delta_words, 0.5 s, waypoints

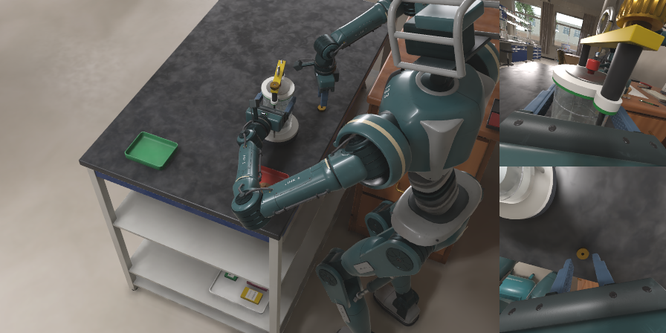R 206 1359 1464, 1 100 -1, -11 1 99, 36. L 56 1267 1374, 42 -2 91, 91 0 -42, 89. Base. Camera 1415, -2 76 65, 100 3 0

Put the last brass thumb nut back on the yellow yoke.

R left 1 down 41 L down 1 tipaway 0 close 9 B500500500
